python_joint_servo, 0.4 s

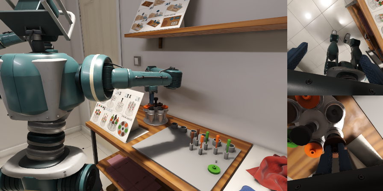R joints 79 65 -79 89 -94 91 -84, 477 -396 165, -1 0 -100, -95 -31 1, 14. L joints 124 49 -86 122 125 -102 78, 309 171 389, 0 0 -100, 0 -100 0, 110. Torso joints 466. Base. Camera -552 -432 511, 96 8 -28, 8 -100 -1
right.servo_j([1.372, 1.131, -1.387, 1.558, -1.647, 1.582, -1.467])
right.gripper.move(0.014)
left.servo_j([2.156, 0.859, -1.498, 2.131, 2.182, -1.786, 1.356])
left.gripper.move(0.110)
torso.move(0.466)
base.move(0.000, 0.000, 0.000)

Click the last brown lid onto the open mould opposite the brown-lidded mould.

right.servo_j([1.364, 1.122, -1.389, 1.549, -1.655, 1.568, -1.474])
right.gripper.move(0.000)
